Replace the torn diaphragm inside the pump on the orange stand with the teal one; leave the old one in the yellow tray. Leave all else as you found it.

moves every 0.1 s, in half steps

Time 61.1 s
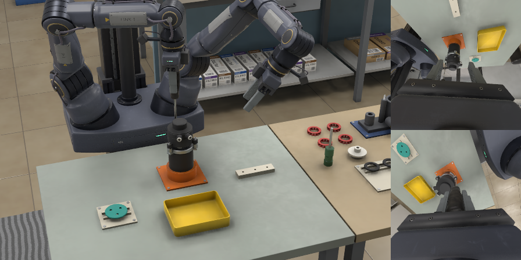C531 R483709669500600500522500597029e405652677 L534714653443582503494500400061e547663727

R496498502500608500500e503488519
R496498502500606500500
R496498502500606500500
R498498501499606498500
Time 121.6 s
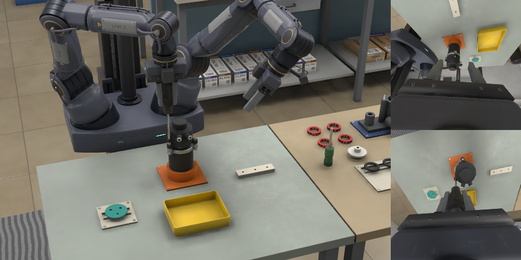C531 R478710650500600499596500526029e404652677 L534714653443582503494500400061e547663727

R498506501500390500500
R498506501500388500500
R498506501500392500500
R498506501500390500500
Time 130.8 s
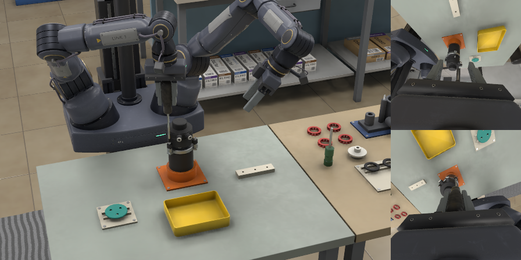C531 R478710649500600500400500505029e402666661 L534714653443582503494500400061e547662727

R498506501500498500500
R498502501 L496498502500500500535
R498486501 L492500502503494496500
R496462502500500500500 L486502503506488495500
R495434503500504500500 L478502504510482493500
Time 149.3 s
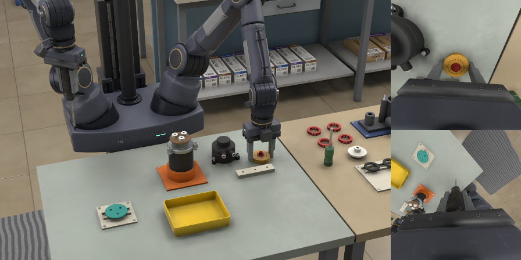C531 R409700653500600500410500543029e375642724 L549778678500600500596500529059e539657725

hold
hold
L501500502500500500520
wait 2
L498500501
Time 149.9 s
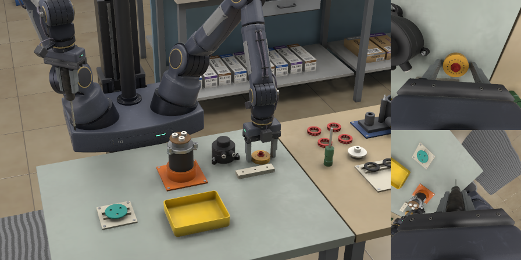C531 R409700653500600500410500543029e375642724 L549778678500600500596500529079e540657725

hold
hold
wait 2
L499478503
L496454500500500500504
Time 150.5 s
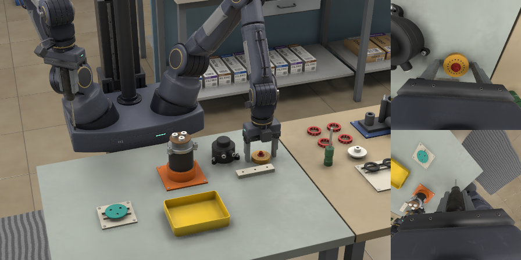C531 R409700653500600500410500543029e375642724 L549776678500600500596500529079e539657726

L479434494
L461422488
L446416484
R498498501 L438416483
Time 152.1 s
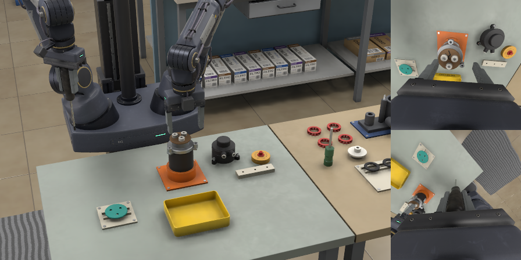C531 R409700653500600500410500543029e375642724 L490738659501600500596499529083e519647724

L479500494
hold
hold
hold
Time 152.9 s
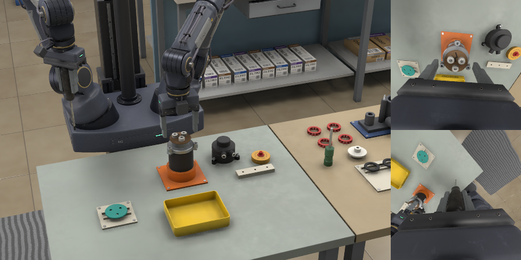C531 R409700653500600500410500543029e375642724 L486741658500600500596500529083e518648721

L499526503
L502514504
L501504502
hold
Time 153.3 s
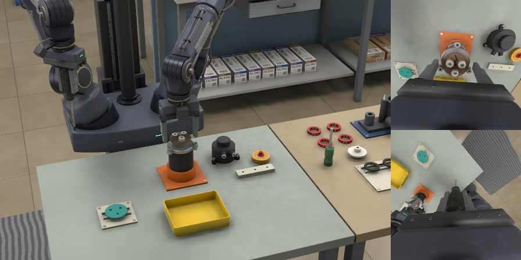C531 R409700653500600500410500543029e375642724 L486745658500600500596500529083e518649719

hold
L499498503500500500475
hold
hold
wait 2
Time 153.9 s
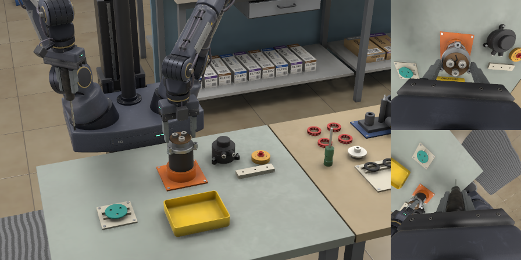C531 R409700653500600500410500543029e375642724 L486745658500600500596500529064e518649719

hold
hold
L501500502498500501494
hold
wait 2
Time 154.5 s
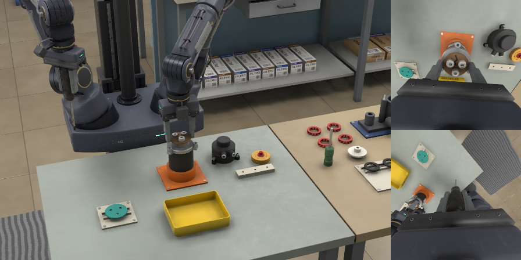C531 R409700653500600500410500543029e375642724 L486745658500600500596500529063e518649719

L501486502
L501472502
L499464503
L501464502
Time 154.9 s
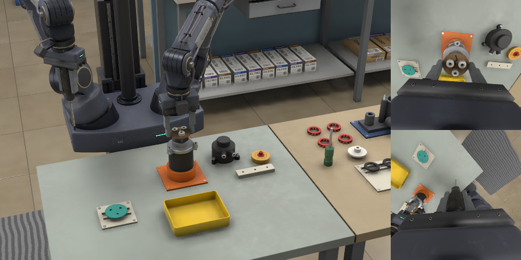C531 R409700653500600500410500543029e375642724 L486739658500600500596500529063e518648722

L504468500
L513476494
L532488484
L555498471
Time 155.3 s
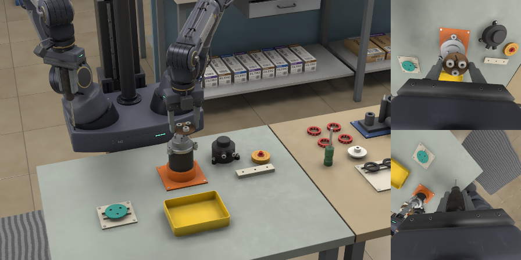C531 R409700653500600500410501543029e375642724 L491735655500600500596500529063e519648723

L574504459
L584506454e525522474
L586508453
L586514453
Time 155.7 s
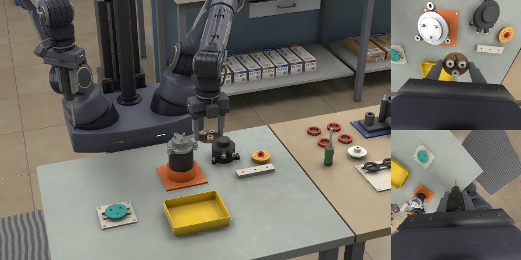C531 R409700653500600500410500543029e375642724 L507737646499600500596501529063e524652718

L572526460
L561542466
L546562475
L532576484
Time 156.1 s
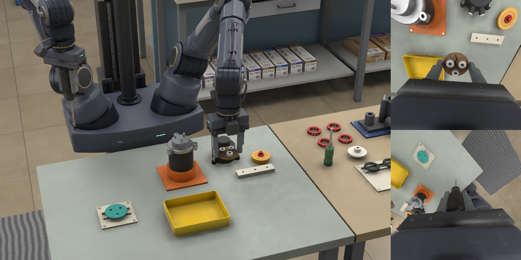C531 R409700653500600500410500543029e375642724 L521748638500600500596500529063e528658710

L522590489
L516598492
L511594495
L509580496
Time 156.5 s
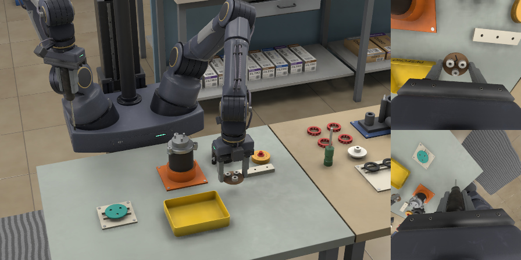C531 R409700653500600500410500543029e375642724 L525769636500600500596500529063e530666702

L506566499
L503548501
L499530503
L499514503
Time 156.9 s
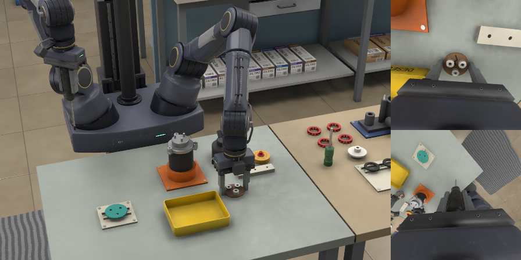C531 R409700653500600500410500543029e375642724 L525778635500600500596500529063e531671697

hold
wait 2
L500502500
hold
L501498502
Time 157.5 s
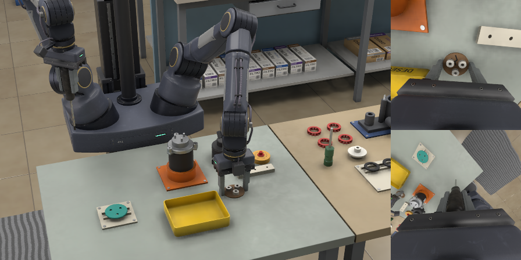C531 R409700653500600500410500543029e375642724 L525779635500600500596500529063e531671697

hold
hold
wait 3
L498498501500500500521
hold
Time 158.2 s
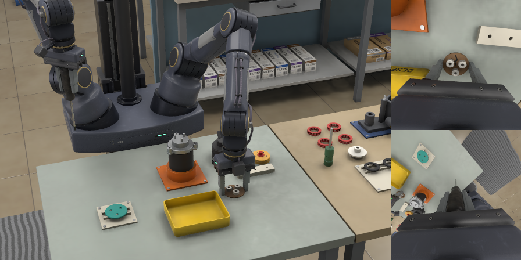C531 R409700653500600500410500543029e375642724 L525778635500600500596500529063e531671697

hold
hold
hold
hold
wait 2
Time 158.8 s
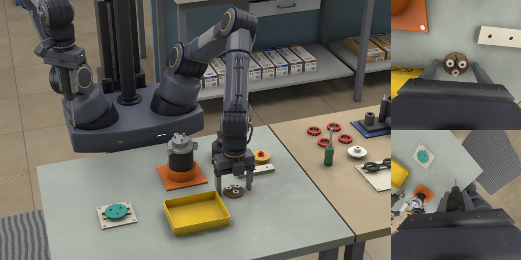C531 R409700653500600500410500543029e375642724 L525778635500600500596500529084e531671697

L499480503
L498456501
L490430498
L483412497
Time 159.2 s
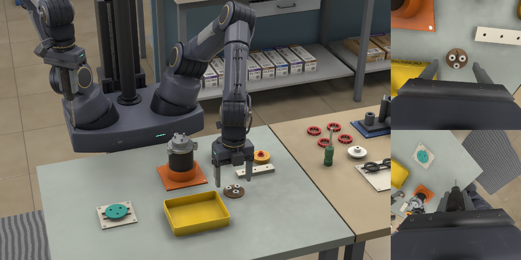C531 R409700653500600500410500543029e375642724 L524770635500600500596500529084e530667700

L479402497
L477396494
L470404493
L462414490
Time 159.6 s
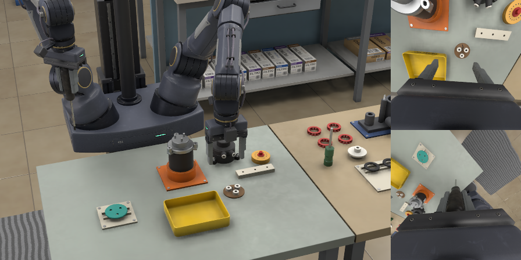C531 R409700653500600500410500543029e375642724 L518746633500600500596500529084e526660706

L446434486
L433452482
L415472477
L407490474
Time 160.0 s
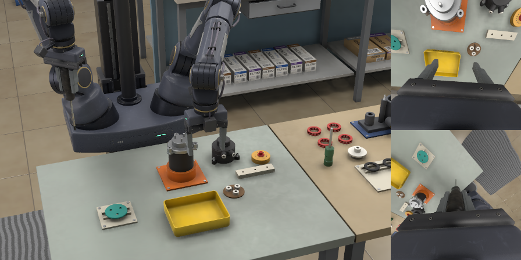C531 R409700653500600500410500543029e375642724 L505738629500600500596500529084e519658704

L399496472
L397500472
L398506474
L403514474
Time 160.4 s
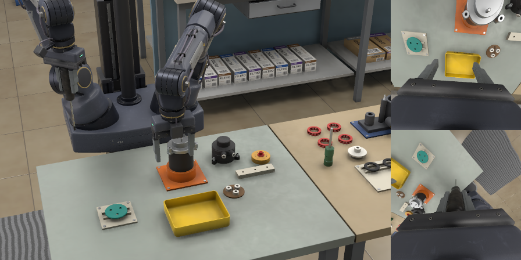C531 R409700653500600500410500543029e375642724 L480738622500600500596500529084e508662695

L410528475e452534457
L413542478e454540456
L419556480
L422566478
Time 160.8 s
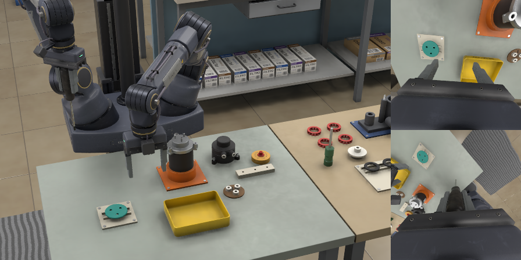C531 R409700653500600500410500543029e375642724 L461749617500600500596500529084e497670686

L425570479
L429570482
L431568482
L438560483
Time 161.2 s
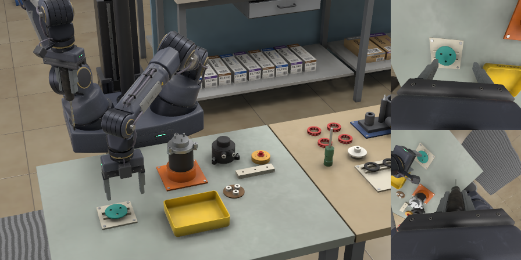C531 R409700653500600500410500543029e375642724 L446764612500600500596500529084e485682678

L452546488
L468530493
L487512497
hold
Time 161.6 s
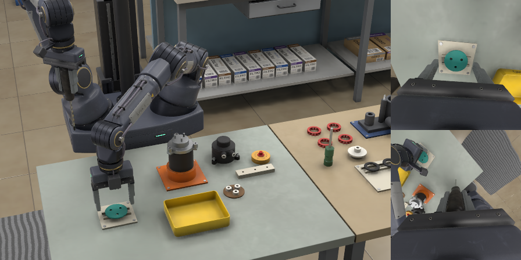C531 R409700653500600500410500543029e375642724 L440770610500600500596500529084e479689675

L501498502
hold
L501500502
L501510502
L504520503
L504522503
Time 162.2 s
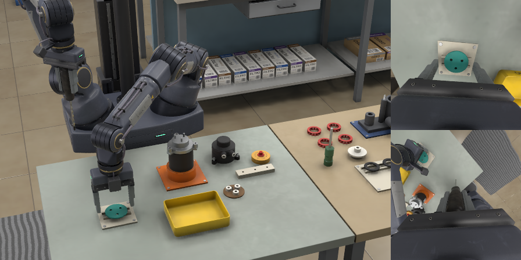C531 R409700653500600500410501543029e375642724 L440772610500600500596500529084e478690675

L503516501
L501508502
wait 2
L502498504500500500474
hold
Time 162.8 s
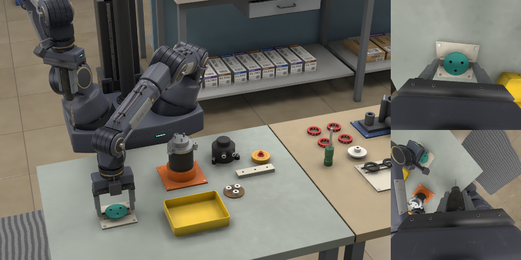C531 R409700653500600500410501543029e375642724 L440775610500600500596500529084e478691674

hold
hold
hold
hold
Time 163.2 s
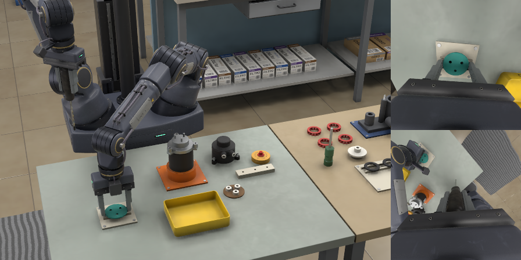C531 R409700653500600500410501543029e375642724 L440775610500600500596500529063e478691674

hold
L501498502500500500494
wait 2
L506480508
L514460515
L527440527
